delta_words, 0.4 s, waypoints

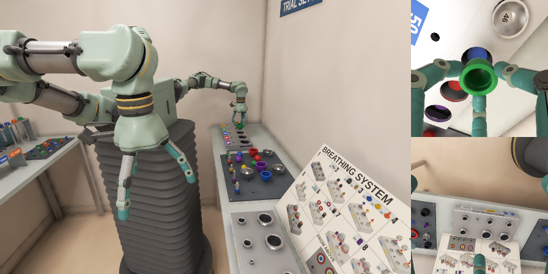R -124 246 356, 0 100 0, 31 0 95, 142, tips 0 -82 147, 71 41 147, -71 41 147. L 212 491 1362, 0 100 0, 41 0 91, 39, tips 0 27 146, 25 -14 146, -24 -14 145. Base. Camera 583, -2 39 92, 100 5 0

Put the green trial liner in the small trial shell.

R tipaway 0 L left 5 down 5 away 71 ccw 2 close 15t500488496i485509494m514508494 B500500500
